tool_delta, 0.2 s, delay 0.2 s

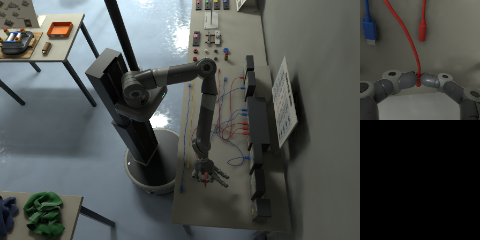R 29 1448 435, 6 89 -45, 99 -12 -10, 4, tips 0 -17 158, 30 123 158, 0 11 160, -30 118 163. Base. Camera 1507, -7 86 51, 100 8 0

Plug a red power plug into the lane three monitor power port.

R501533496489504474496t500509495i500504496m500486492r500503498 B500500500
